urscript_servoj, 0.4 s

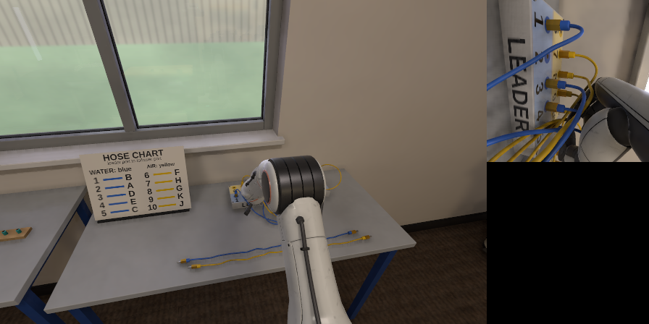R joints 1 42 96 -137 36 69, 827 -154 79, 29 -77 -57, 95 32 5, 0, tips 23 58 152, 27 73 155, 10 64 89, -14 60 80, -31 59 72. Torso joints 469. Base. Camera 27 141 775, 82 -15 -56, -18 -98 0
servoj([0.0200, 0.7283, 1.6755, -2.3889, 0.6245, 1.2124])
rq_move(255)
set_thumb([0.023, 0.058, 0.152])
set_index([0.027, 0.073, 0.155])
set_middle([0.010, 0.064, 0.089])
set_ring([-0.014, 0.060, 0.080])
set_little([-0.031, 0.059, 0.072])
set_torso([0.469])
set_base([0.000, 0.000, 0.0000])

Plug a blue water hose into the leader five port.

servoj([0.0145, 0.7414, 1.6794, -2.3864, 0.6358, 1.2046])
set_thumb([0.027, 0.076, 0.143])
set_index([0.031, 0.055, 0.143])
set_ring([-0.015, 0.061, 0.079])
set_little([-0.030, 0.059, 0.072])
set_torso([0.468])
set_base([0.000, 0.000, -0.0003])
